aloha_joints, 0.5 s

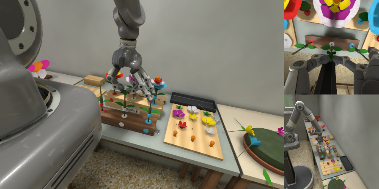R joints -7 23 -12 131 4 33 64, 453 -22 180, -1 2 -100, 3 -100 -3, 7, tips 0 -18 158, 30 113 166, 0 13 160, -30 115 166. Torso joints 841. Base. Camera -23 -204 451, 85 19 -49, 27 -96 8
[-0.115, 0.400, -0.205, 2.280, 0.070, 0.575, 1.125, 0.05, 0.000, -0.018, 0.158, 0.030, 0.113, 0.166, 0.000, 0.013, 0.160, -0.030, 0.115, 0.166, 0.841, 0.000, 0.000, 0.000]

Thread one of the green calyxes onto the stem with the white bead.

[-0.081, 0.495, -0.165, 2.281, 0.148, 0.462, 1.110, 0.03, 0.000, -0.016, 0.157, 0.030, 0.114, 0.165, 0.000, 0.011, 0.159, -0.030, 0.118, 0.162, 0.841, 0.000, 0.000, 0.000]
